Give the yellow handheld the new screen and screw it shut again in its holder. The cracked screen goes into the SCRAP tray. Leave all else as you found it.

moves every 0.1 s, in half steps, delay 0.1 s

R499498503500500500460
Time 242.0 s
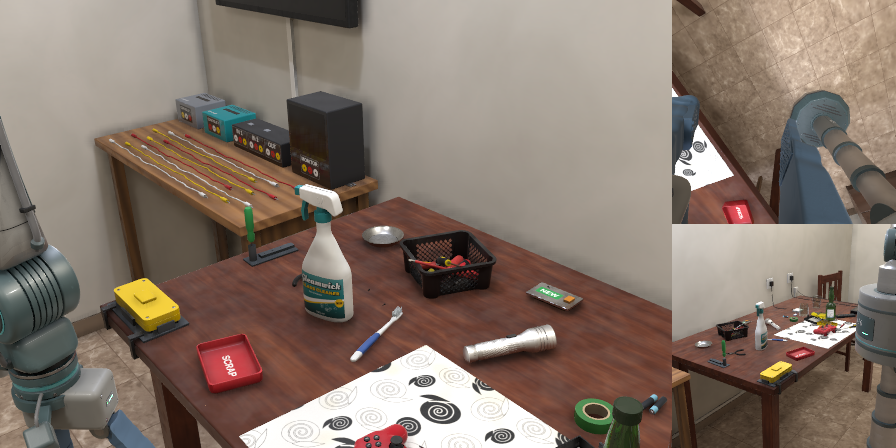C525 R423649400500600500400500508090e400493416

R499490523500500500460
R502476556500500500460
R504464589500500500466
R504458608502500499500
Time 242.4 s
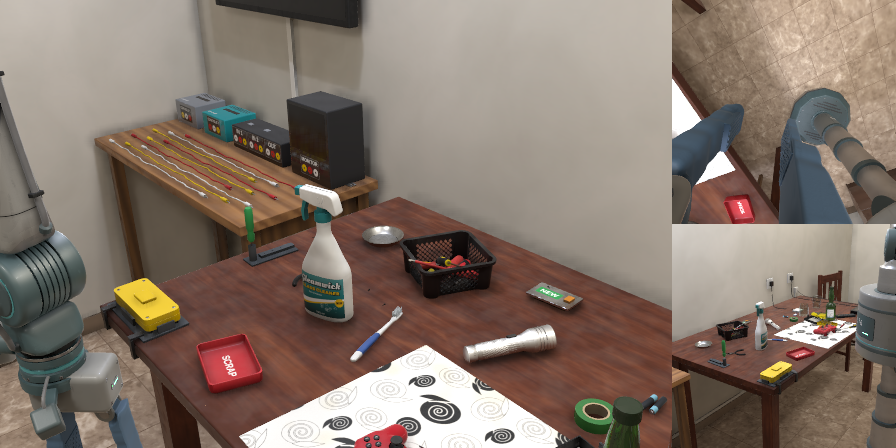C525 R423646407500600500400500508050e401491419

R502454615
R504454614
R504454614
R505454616504500501500
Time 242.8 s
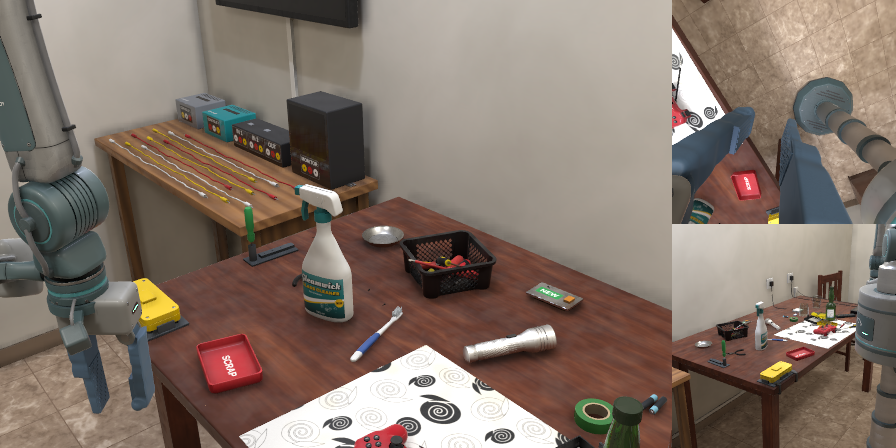C525 R424637429500600500400500508038e402482436

R505454616
R506456616
R506456616
R505454616504500499500
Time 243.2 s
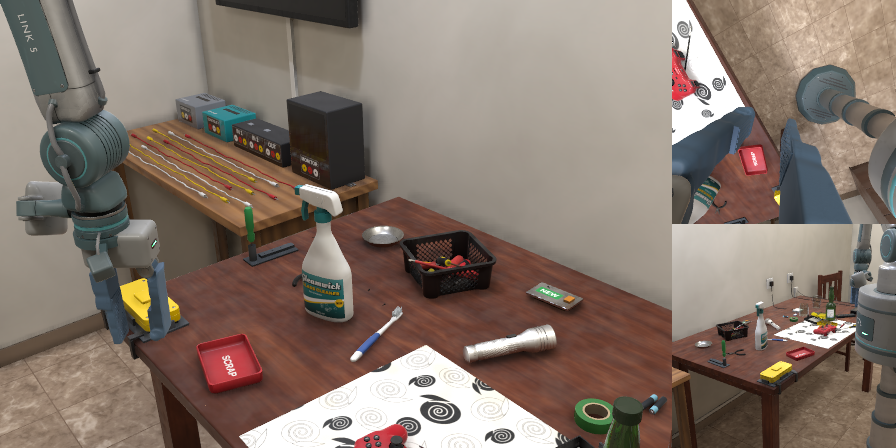C525 R426629453500600501400500508038e400474454

R506454614
R504454614
R506454614504500501500
R506454616
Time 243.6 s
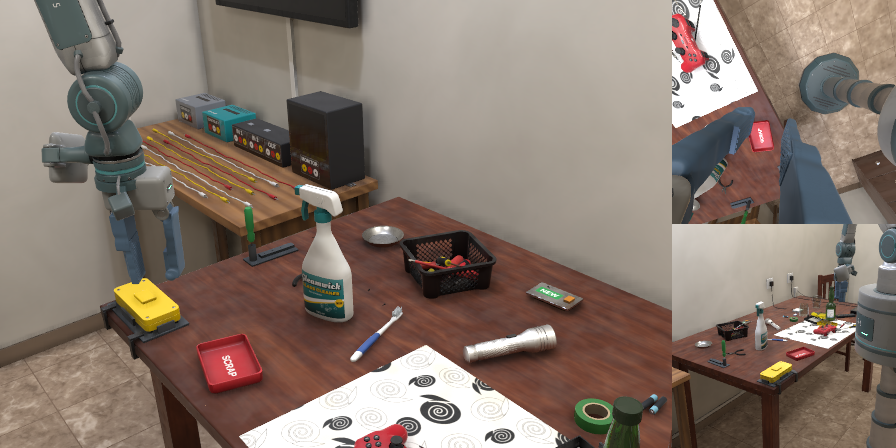C525 R427620476501600502400501508038e394467470

R506454614
R506454614504500501500
R506454614
R508454613
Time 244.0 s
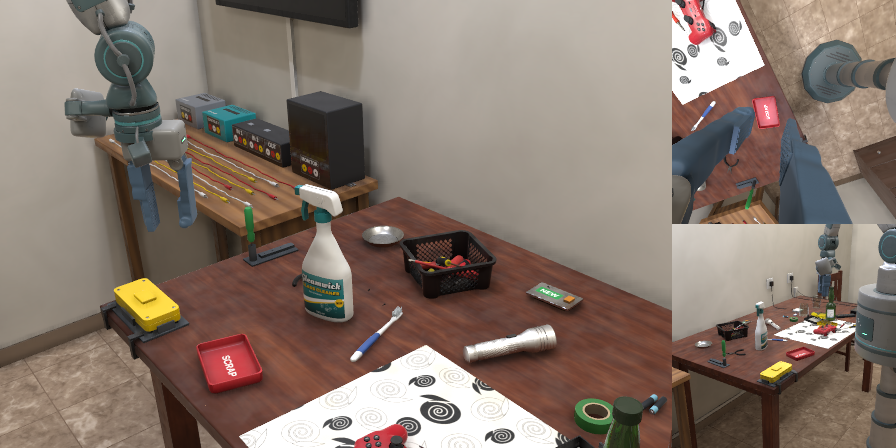C525 R428611500500600504400500509038e387463483

R506454614504500499500
R506454616
R506454614504500501500
R506454614504500501500
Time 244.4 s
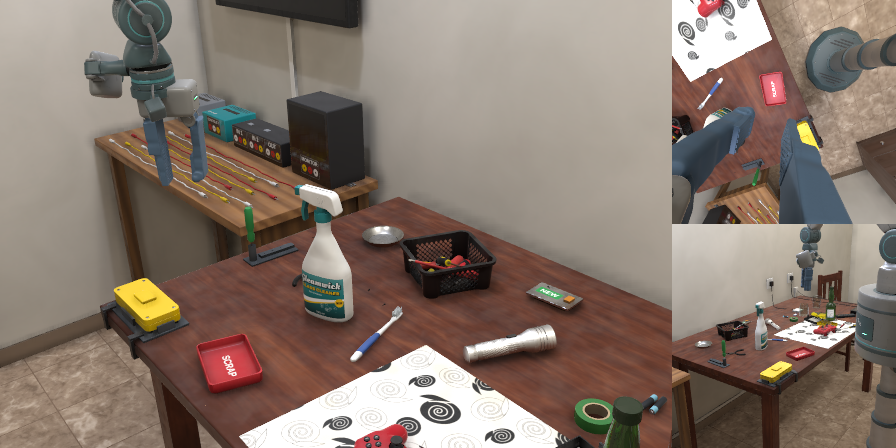C525 R430602523501600504400501509038e380461493

R506454614
R506454614
R506454614504500501500
R505454612
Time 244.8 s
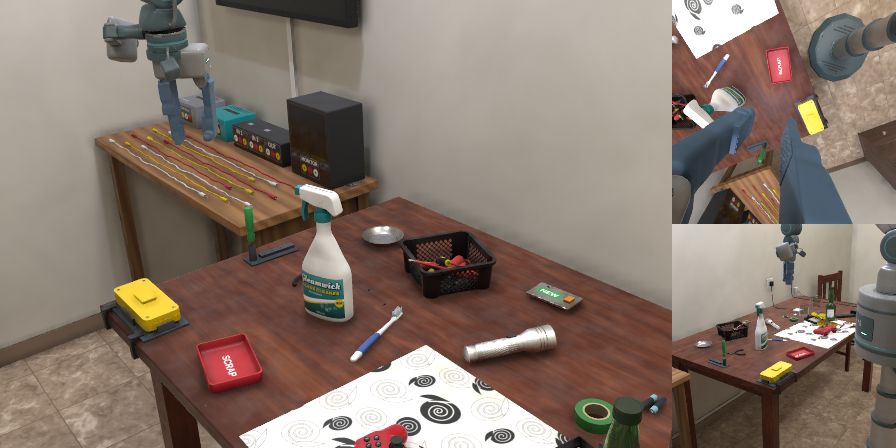C525 R431593546501600505400500509038e377462501

R505454612
R503456613504500499500
R503454613
R503454613504500499500
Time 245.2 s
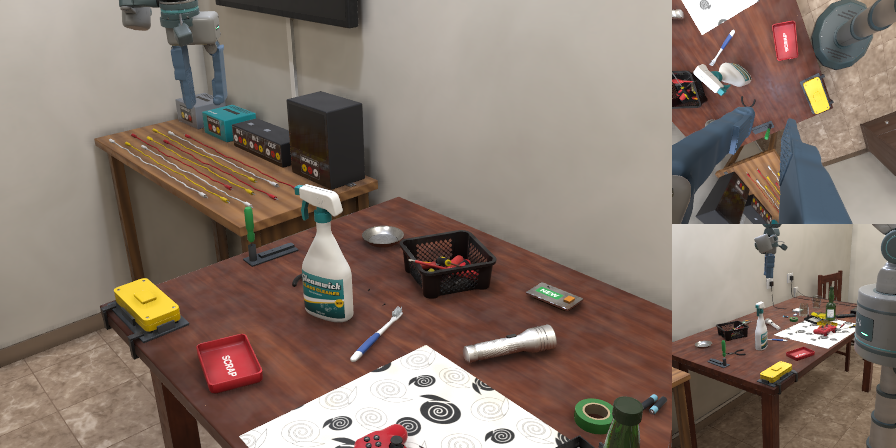C525 R433585570501600507400500509038e375465510

R505454612
R505456612504500501500
R505456612
R505454612504500499500
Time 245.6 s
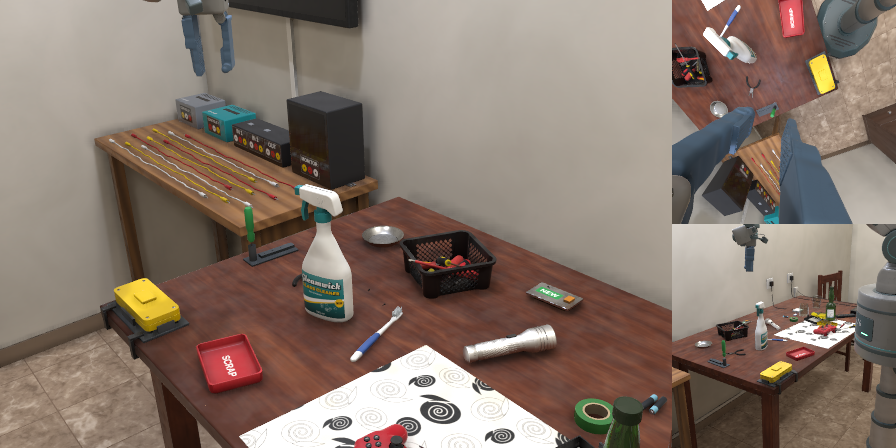C525 R434576593500600508400500509038e376472520

R503454613504500499500
R503454613
R504460602
R503466587504500499500
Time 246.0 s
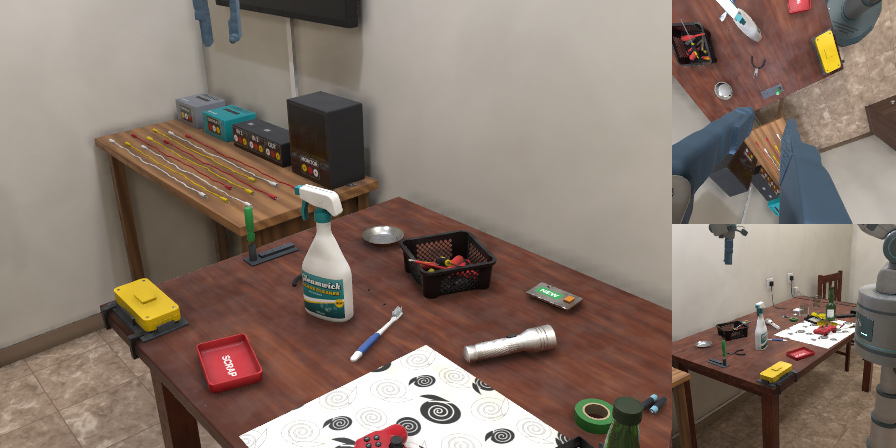C525 R435568613501600509400500509038e378486533

R502476556
R499486521
hold
hold
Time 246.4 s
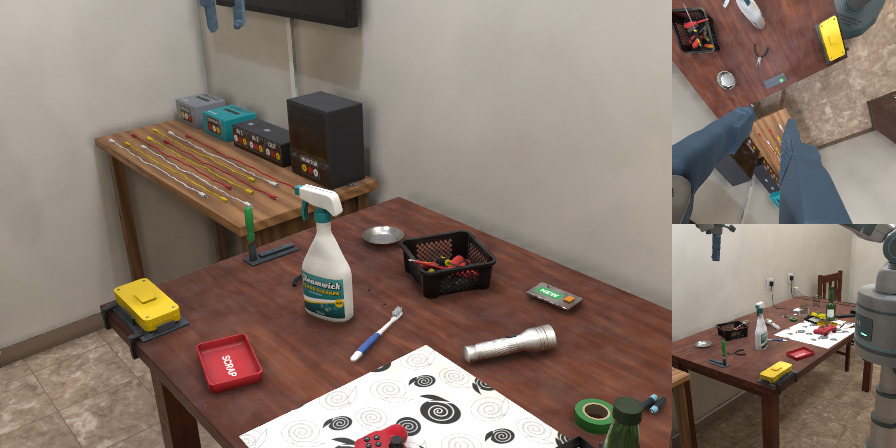C525 R436563627501599510400500509038e380500541

hold
hold
hold
R494496496
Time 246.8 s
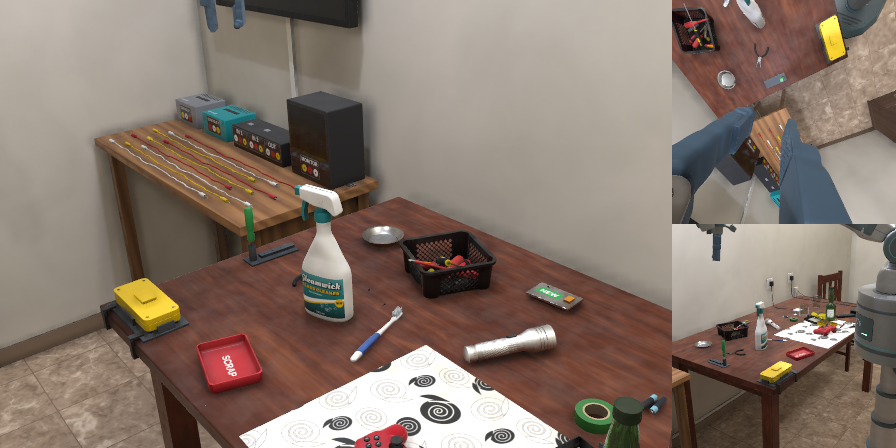C525 R436563626501599511400500509038e380499541

R494496494
R494496494
hold
hold
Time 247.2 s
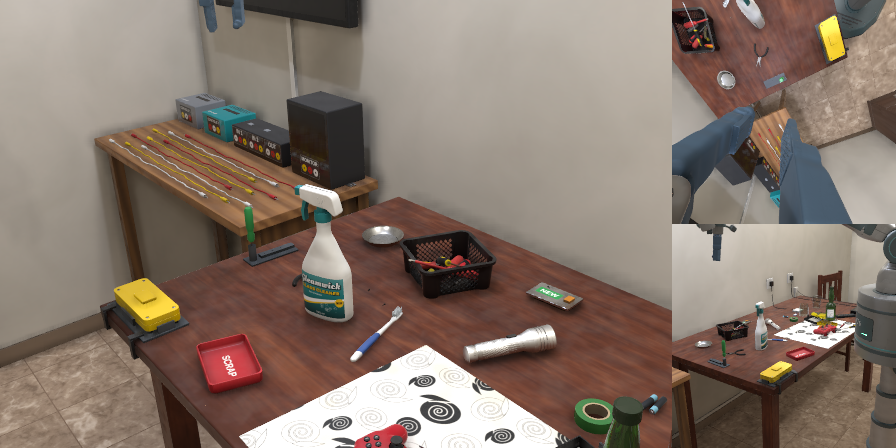C525 R436563626501599511400500509038e380498541

hold
R497500497
R496506495e502526508
R496516495e502534506
R494526496e502544508
R497530497e502548508
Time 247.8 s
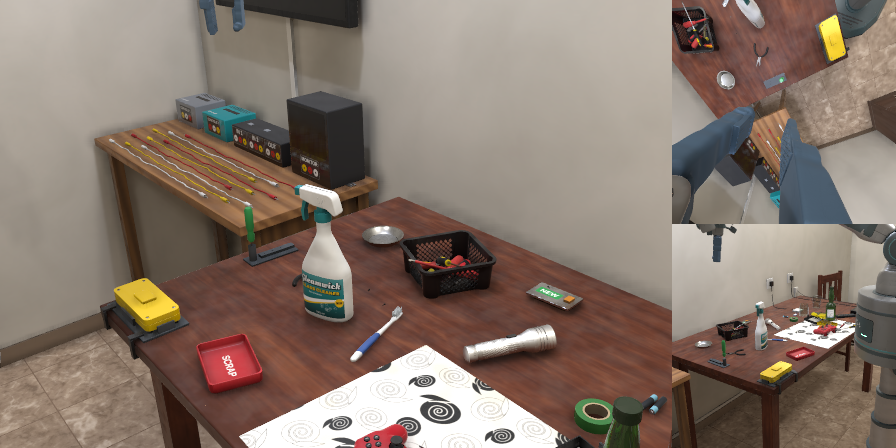C525 R436565626501599511400500509038e380501541

R497538497e504556507
R497546497e504558505
R496554495e502558506
R494550496e502558506
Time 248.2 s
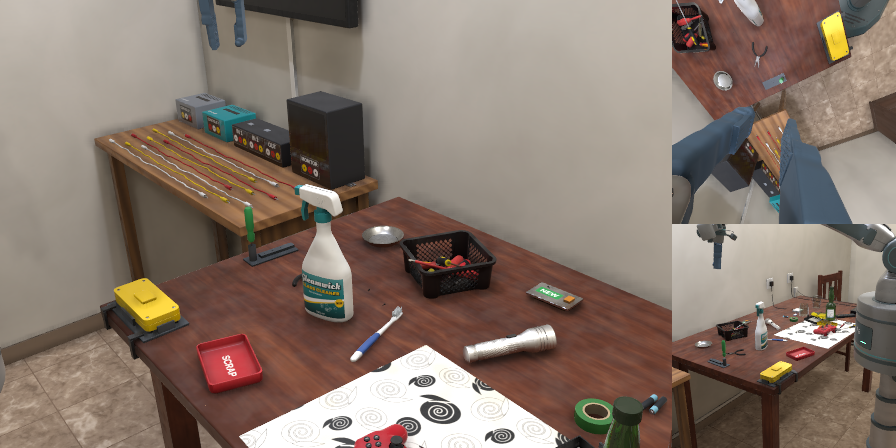C525 R436574626501599511400500509038e380508541

R497546497e502560506
R497540497e502560508
R497542497e504558507
R496542495e502556506
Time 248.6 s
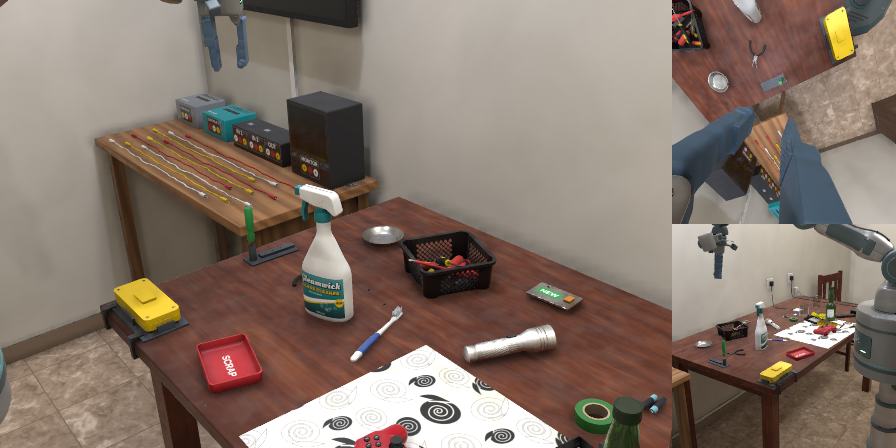C525 R436584626501599511400500509038e380518541

R496542495e502558506
R497544497e502560506
R497542497e502560508
R497542497e502558506
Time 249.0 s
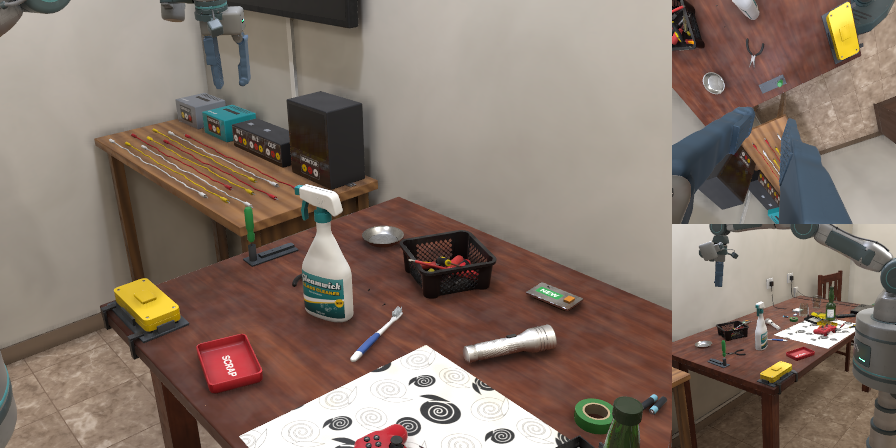C525 R436593626501599511400500509038e380527541

R495540497e502558506
R497542497e502558506
R497542497e502558506
R496540495e504558505
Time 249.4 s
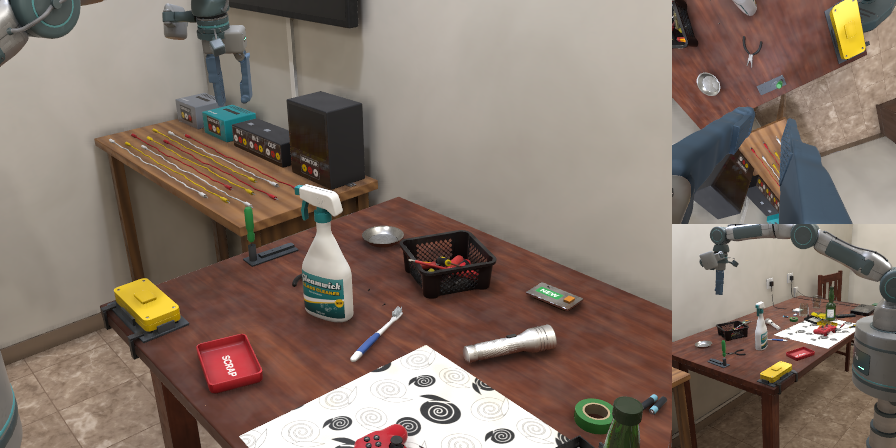C525 R436602626501599511400500509038e380536541

R497540497e502558506
R497540497e502558506
R497542497e502558506
R497544497e502558506
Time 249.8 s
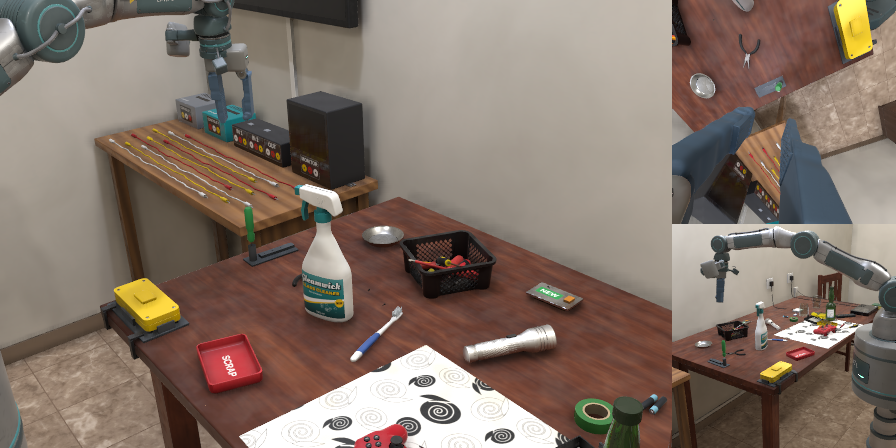C525 R436612626501599511400500509038e380546541

R497544497e502558506
R497542497e502558506
R497544497e502558506
R497542497e502556506
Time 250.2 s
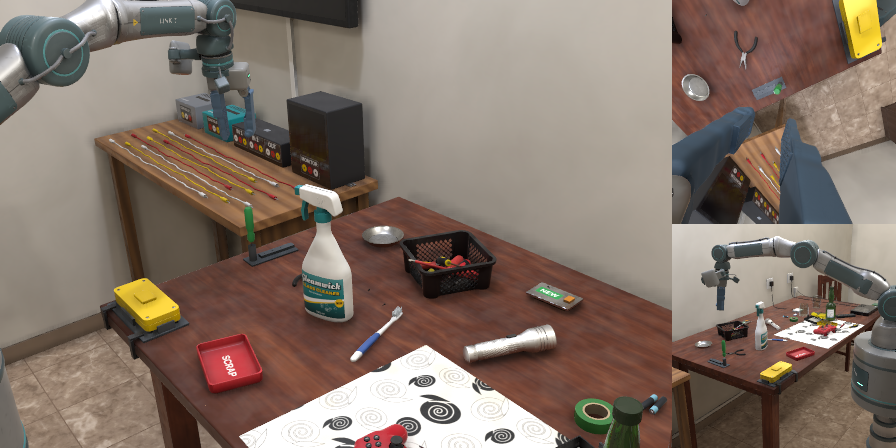C525 R436621626501599511400500509038e380555541

R497540497e502556506
R497542497e502556506
R497540497e502556506
R497542497e502556506
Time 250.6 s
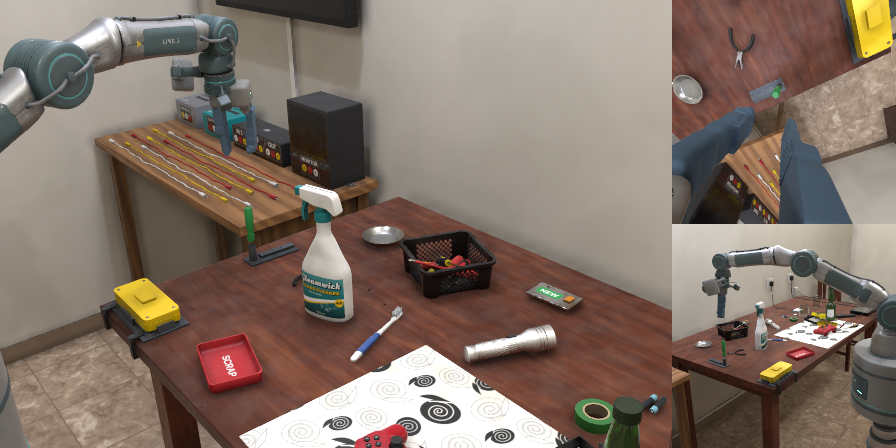C525 R436630626501599511400500509038e380564541

R497540497e502556506
R497538497e502556506
R497532497e502556506
R497526497e502552506
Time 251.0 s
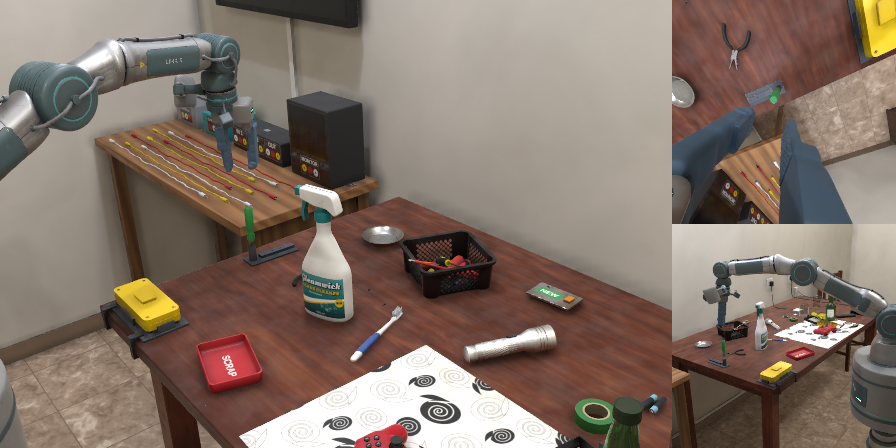C525 R436639626501599511400500509038e380573541

R497518497e502540506
R497508497
hold
hold
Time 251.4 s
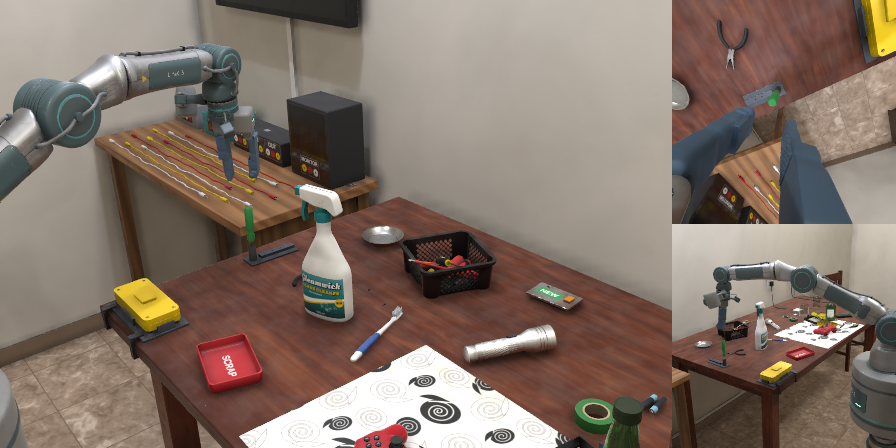C525 R436643626501599511400500509038e380579541

R498500494
R500502494
hold
hold
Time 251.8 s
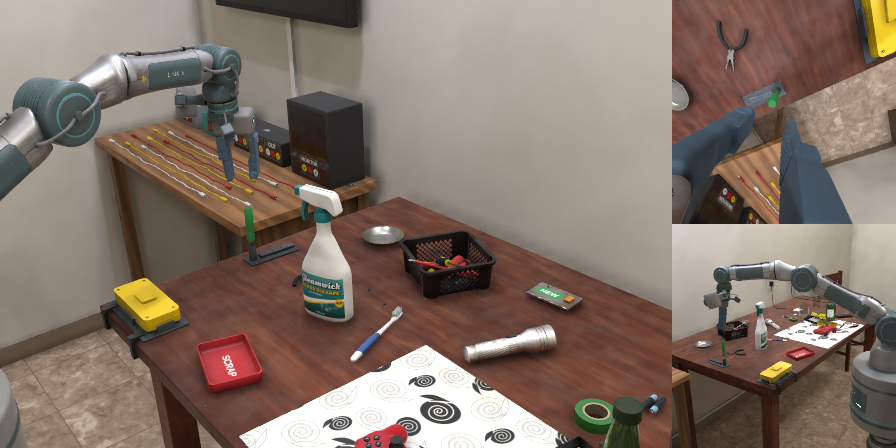C525 R436644626501599511400500509038e380579541

hold
hold
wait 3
R501526496
R507556496
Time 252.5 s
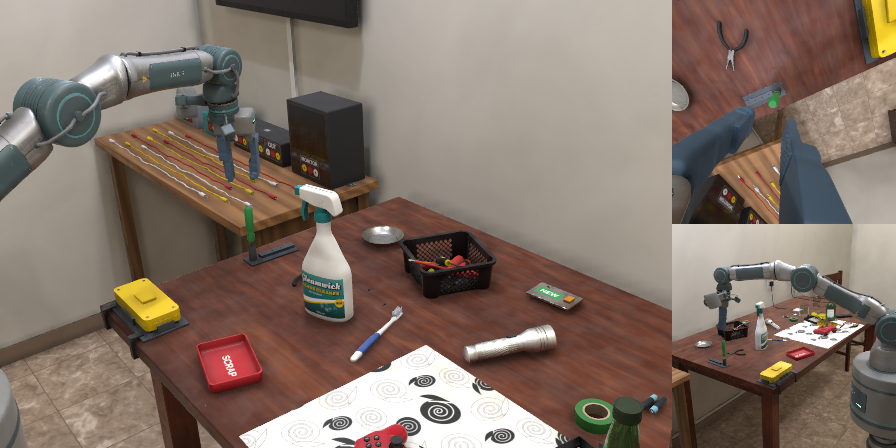C525 R436644626501599511400500509038e380579541

R507570496
R505558496
R501530496
R499508496
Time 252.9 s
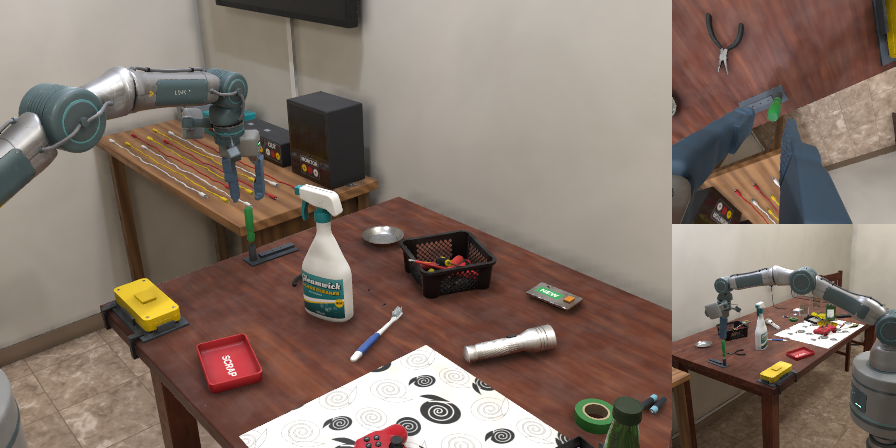C525 R438657625501599511400500509038e382581541

hold
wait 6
R497496499
hold
hold
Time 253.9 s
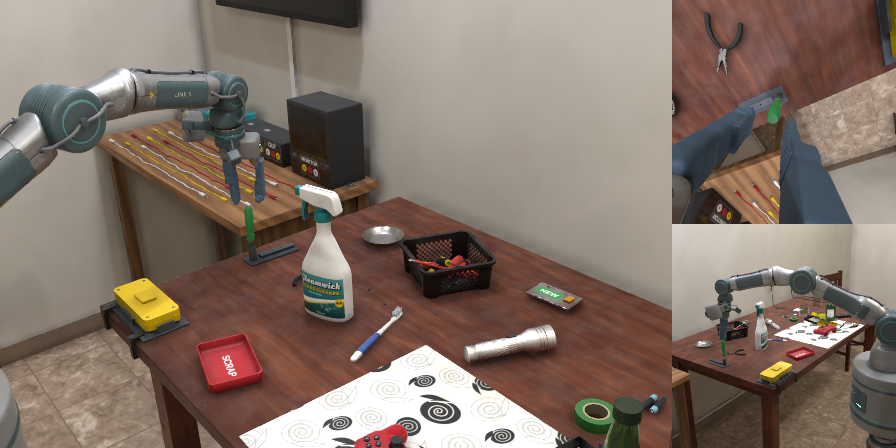C525 R438657625501599511400500509038e382582541

hold
R501522497502500499500
R503550497503500501500
R503570497503500501500
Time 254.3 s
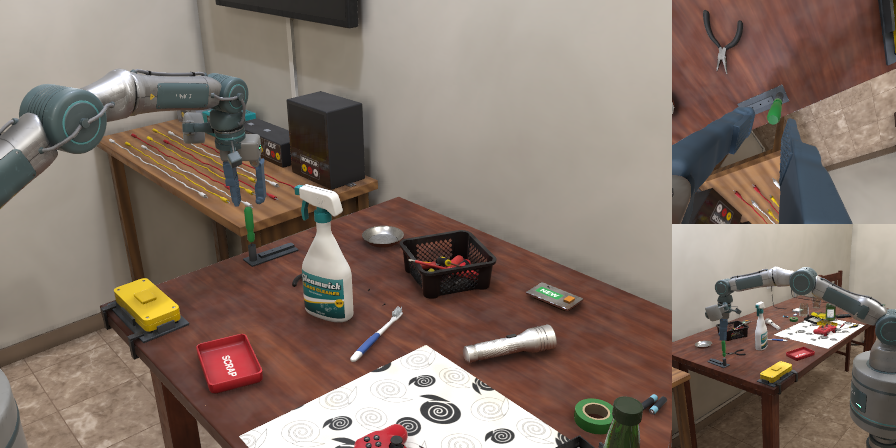C525 R438658625501599511400500509038e382582542

R504568499
R503556497
R503542497
R501522497
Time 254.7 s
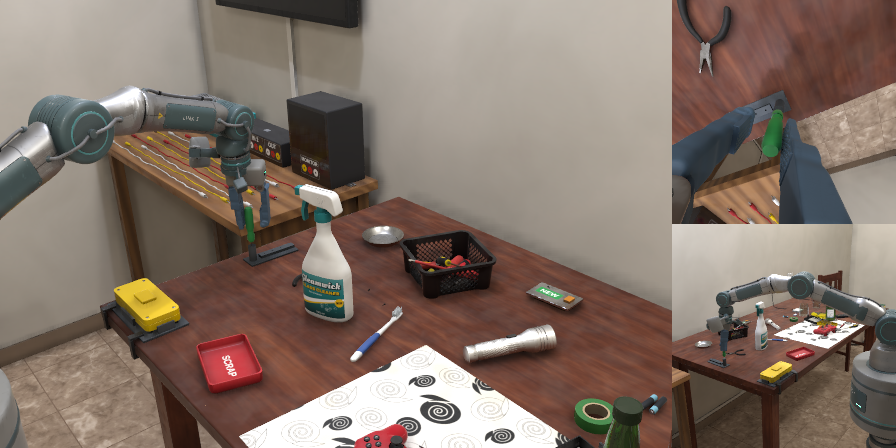C525 R439674625500599512400499509038e384587543

hold
hold
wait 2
R499496498500500500463
hold
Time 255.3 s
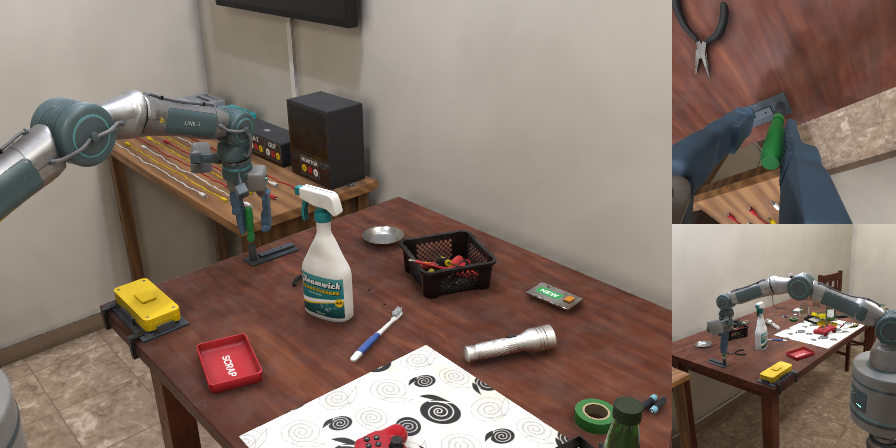C525 R440676625500599512400499509038e384588543

hold
hold
hold
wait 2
R499478496
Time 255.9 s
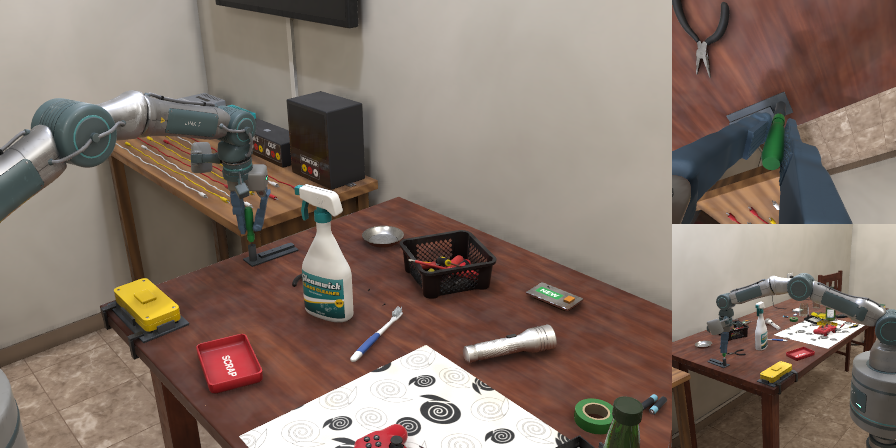C525 R440676626500599512400499509017e384588543

R499458496
R499444496
R496444495500504500500
R486446490500520500500
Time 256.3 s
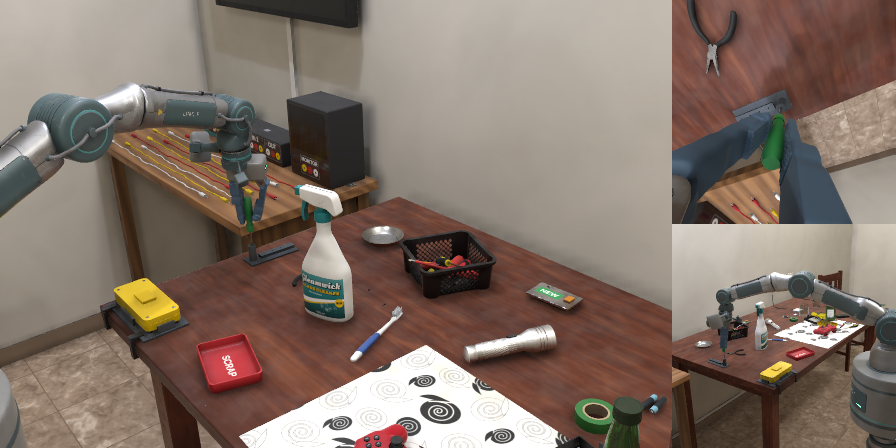C525 R440668625500599512400499509017e384586542

R473446482500540500500
R454462469499570498500
R440480459499596498500
R432494453499608498500
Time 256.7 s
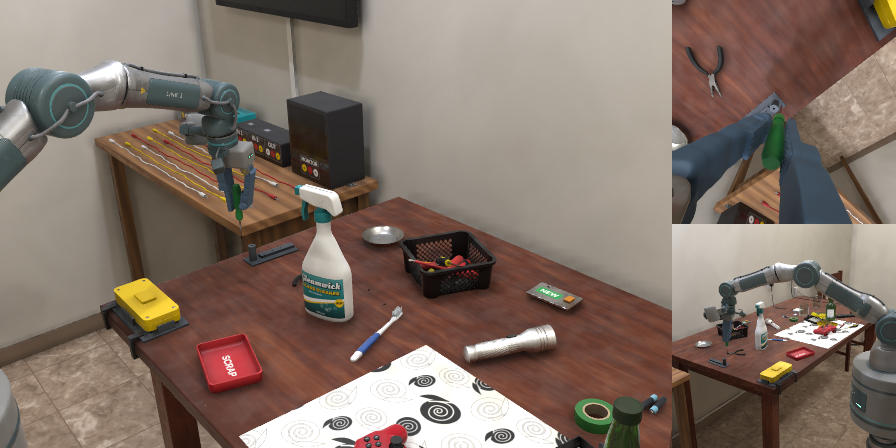C525 R434660621505599511410500544017e379574539

R431494451500610500500
R431496451498612501500
R431494451498612501500
R429496452498612501500
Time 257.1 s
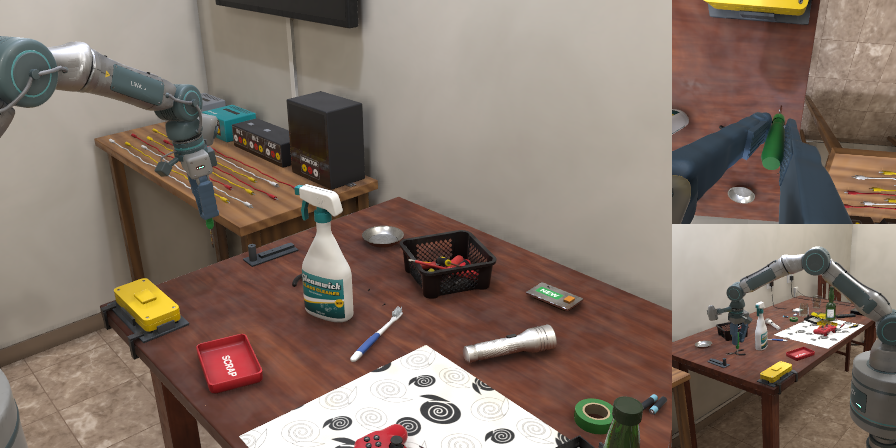C525 R422660613511599506458499591017e369560534

R429494450498612501500
R429494450498612501500
R429494452498612501500
R429494452498612501500
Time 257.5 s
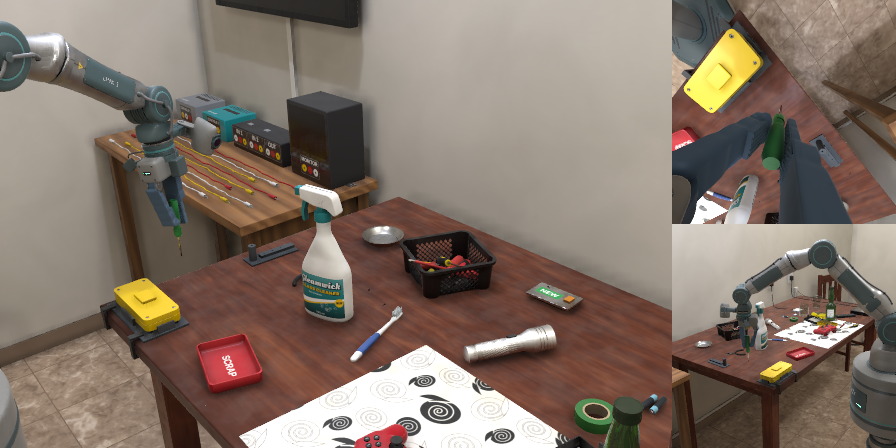C525 R406659602511599495544500590017e361552530

R429496452498612501500
R428494454498610501500
R433500457499604503500
R451514468499576503500
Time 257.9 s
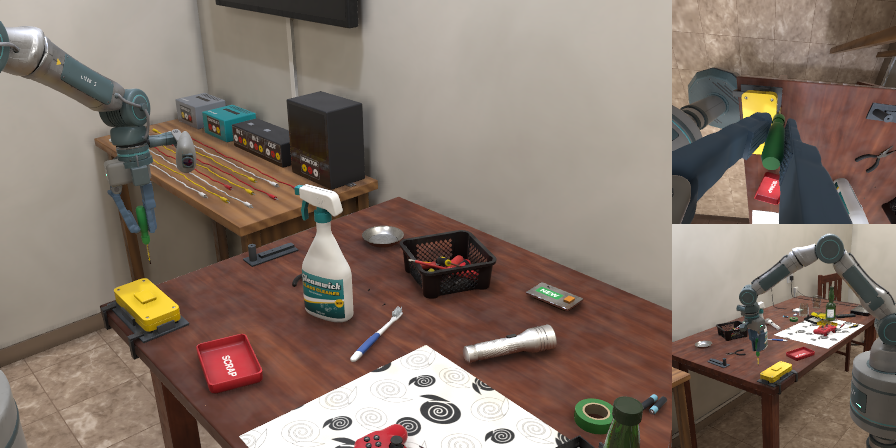C525 R392659593504599489594500534017e356547526

R470530480501544502500
R485526492500520500500
hold
R497496499500500500500
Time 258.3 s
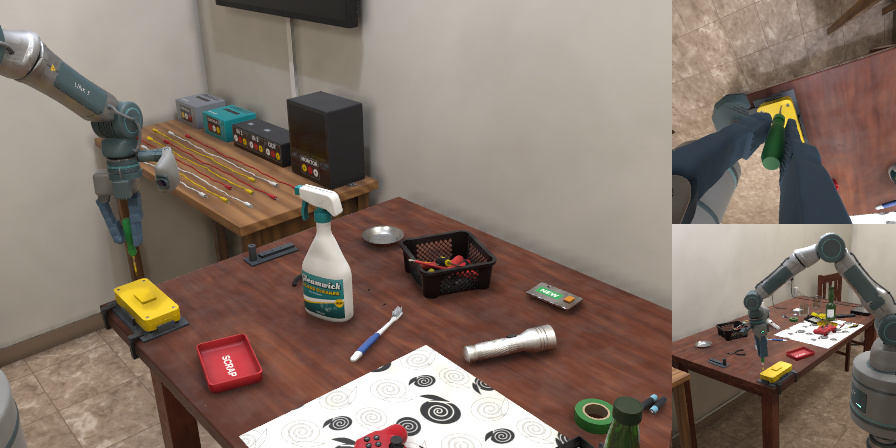C525 R387664590500599488600500504017e354546525

R499496498
hold
hold
hold
hold
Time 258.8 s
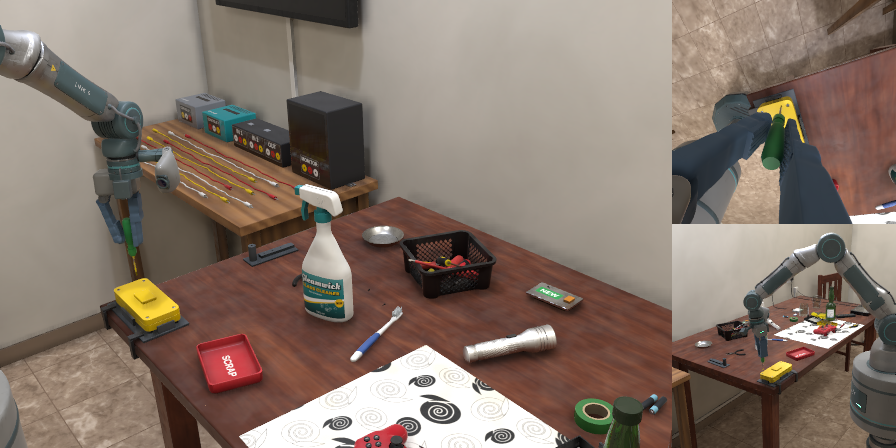C525 R387664590500599488600501505017e355546525

hold
hold
R510502499
R520506498
R518504496
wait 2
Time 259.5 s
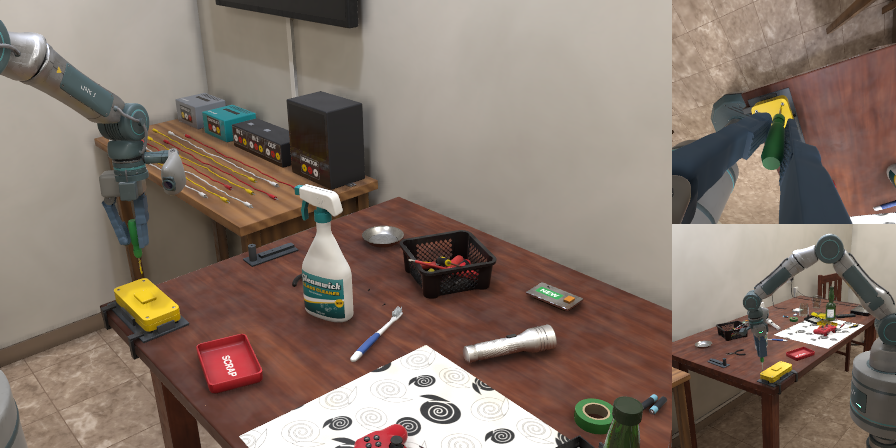C525 R390665590500599488600501505017e356547526

R497498499
hold
hold
hold
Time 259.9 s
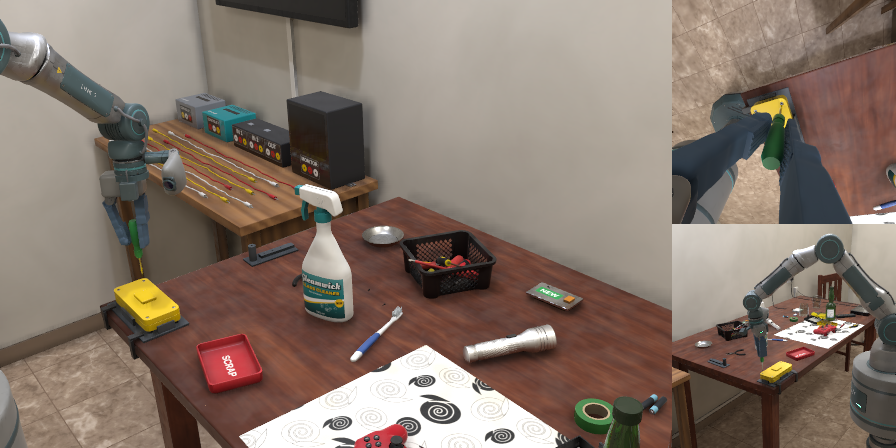C525 R390665589500599488600501505017e356547526

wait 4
R498504501500454500500
R497512505500412500500
R496514506500426500500
R497508503502470499500
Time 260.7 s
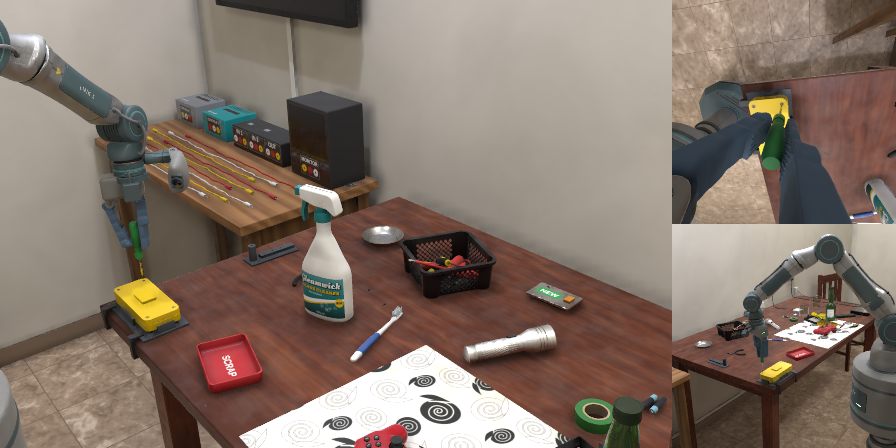C525 R390666590503599488594501534017e356547527

R499504498
R499506498
hold
hold
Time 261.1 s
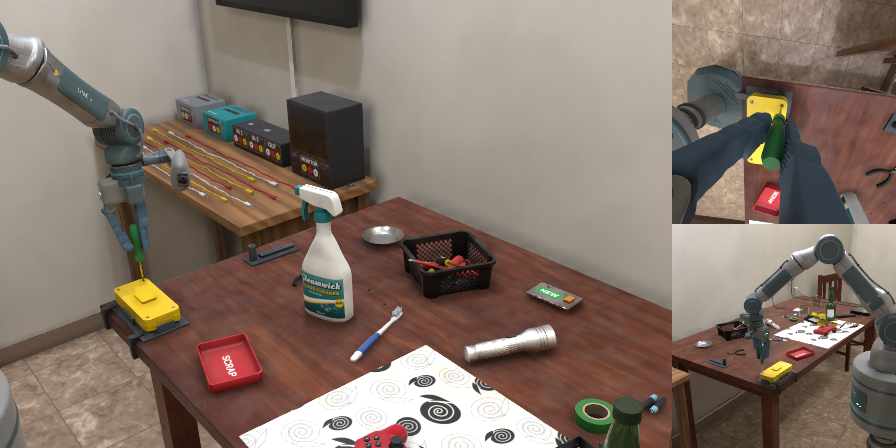C525 R390667590504599490589501547017e355547527

R499498498
R499490498
R499482498
R497478499
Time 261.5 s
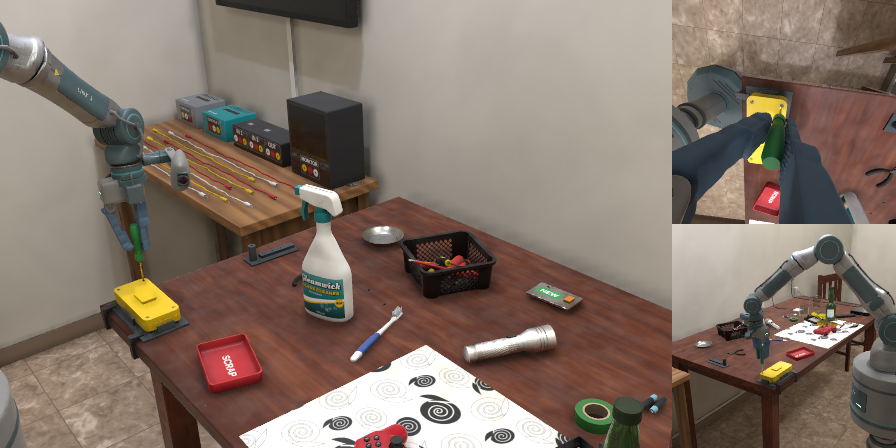C525 R390667591505599489589501546017e355547527

hold
R497492499
hold
hold
hold
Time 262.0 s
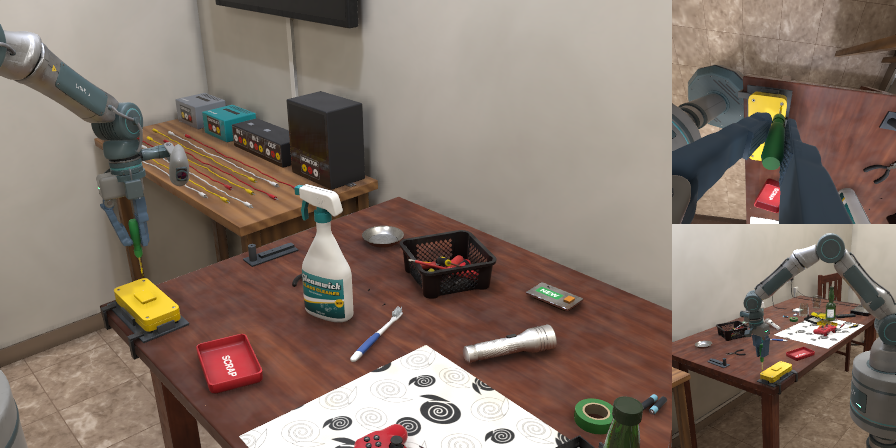C525 R390665591505599490589501546017e355546526

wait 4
R499506498500498500500
R499514498
R499514498
R497508499
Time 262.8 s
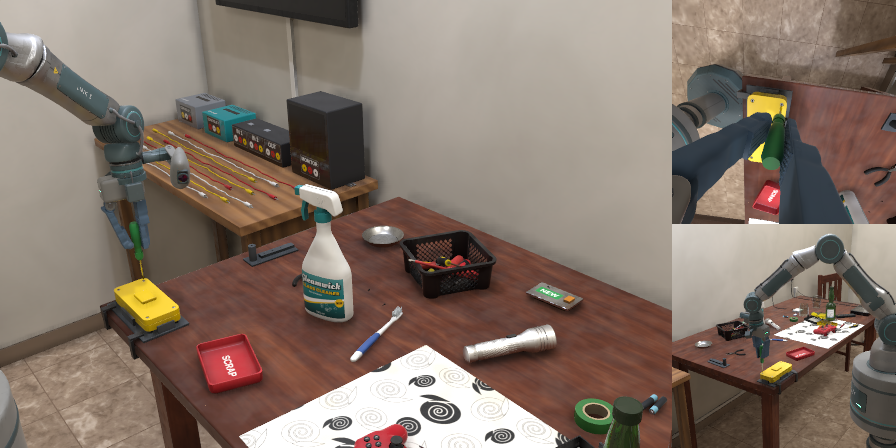C525 R390667590505599489588501547017e355547527

R497504499
R497504499
hold
hold
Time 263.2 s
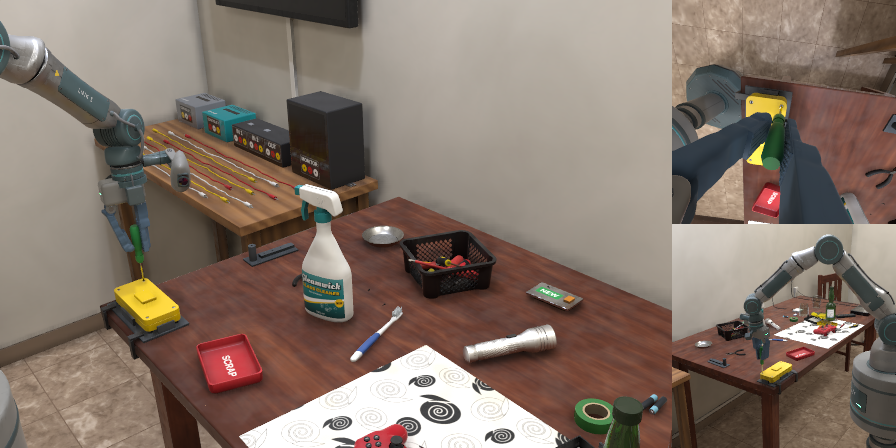C525 R390668591505599490588501547017e355548527

R496500501500452500500
R495500504500404500500
R491500505500380500500
R490500503502378499500
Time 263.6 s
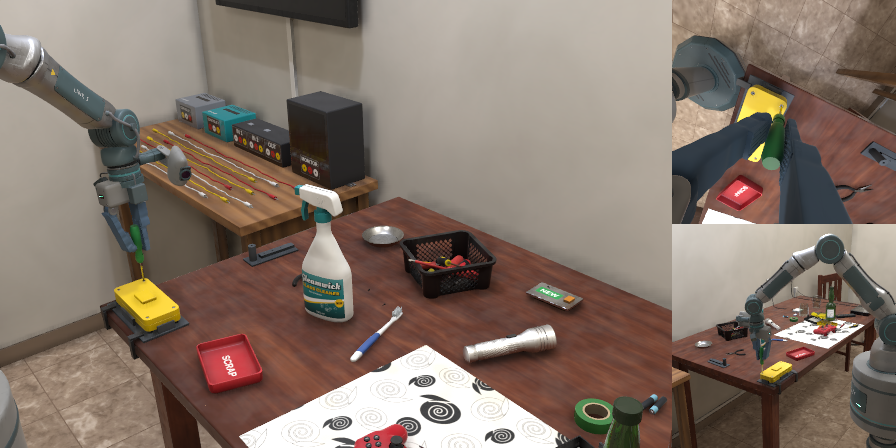C525 R390668591509599492562501579017e354547527

R490500501501378502500
R489500499501378502500
R489500497500380500500
R490500495500380500500
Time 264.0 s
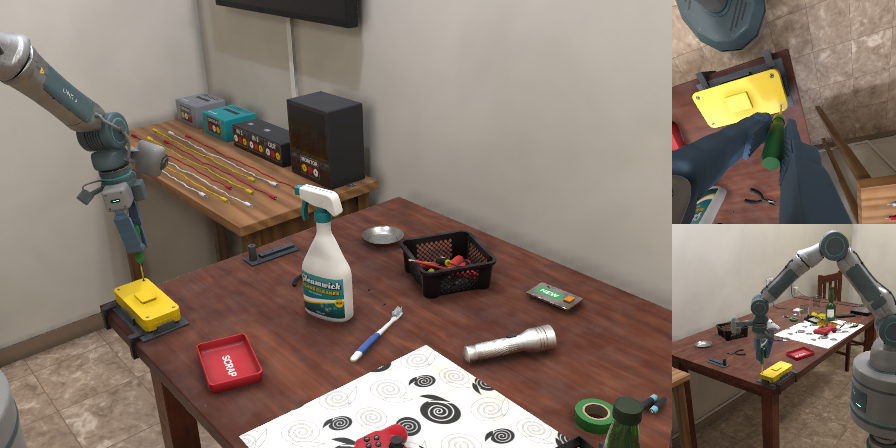C525 R388668592512599502482501598017e352544524

R490500495498378501500
R491500492498378501500
R492500490498378501500
R494500489498380501500
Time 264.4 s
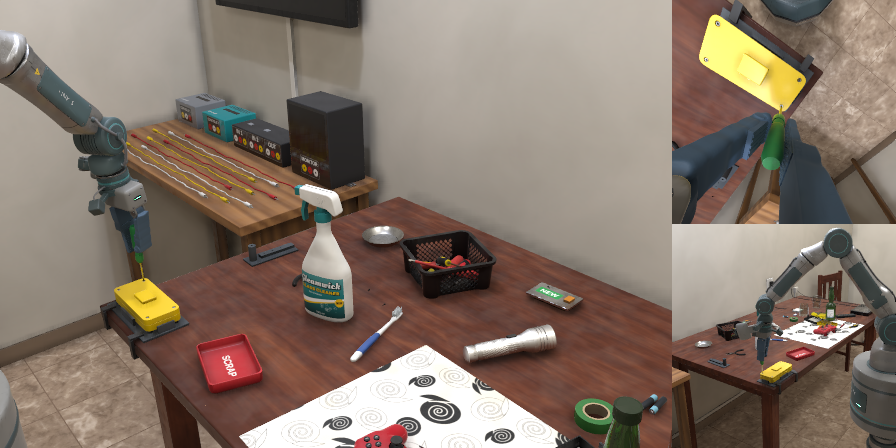C525 R386668591507599510414501551017e352541520

R496500489498380501500
R498500488498380501500
R500500487498380501500
R503500489498380501500
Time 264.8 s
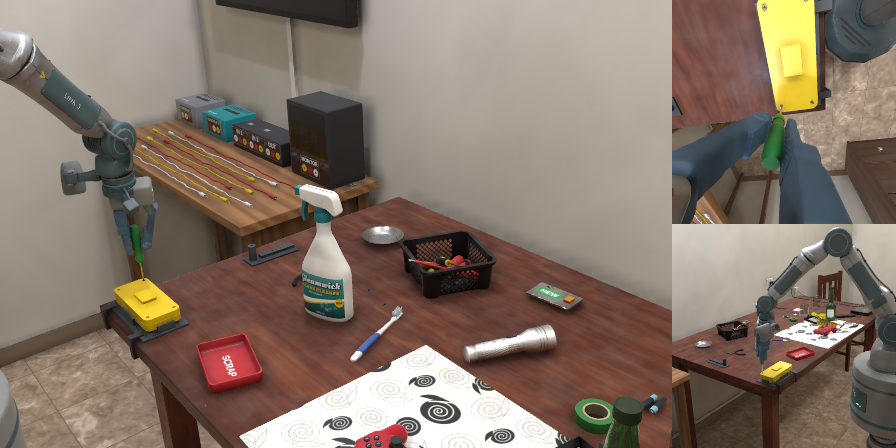C525 R386668590497599512405501469017e354541518

R503500491500378500500
R503500491499378498500
R506500492499380498500
R506500494499380498500
